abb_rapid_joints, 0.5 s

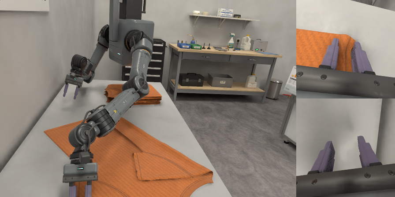R joints 26 4 -63 114 28 -114 142, 388 57 870, 30 5 -95, 93 -24 28, 49. L joints 35 49 -4 39 -15 -52 -115, 526 842 820, 21 64 -74, 94 -33 -2, 29. Torso joints 358. Base. Camera 636 1333 1344, -49 -80 -35, -86 50 8
T_ROB_R: MoveAbsJ [26.4,4.5,-63.4,114.4,28.2,-114.1,141.5], vmax, fine, tool0;
T_ROB_R: g_MoveTo 48.7;
T_ROB_L: MoveAbsJ [35.3,49.5,-3.5,38.8,-14.5,-52.5,-115.5], vmax, fine, tool0;
T_ROB_L: g_MoveTo 29.5;
Set_torso [357.8];
Set_base [0.0,0.0,0.0];

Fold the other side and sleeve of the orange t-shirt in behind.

T_ROB_R: MoveAbsJ [26.4,4.6,-63.5,114.6,28.2,-114.2,141.6], vmax, fine, tool0;
T_ROB_L: MoveAbsJ [33.6,49.8,-2.7,40.1,-15.0,-52.6,-114.7], vmax, fine, tool0;
T_ROB_L: g_MoveTo 25.5;
Set_base [0.0,-0.1,0.0];
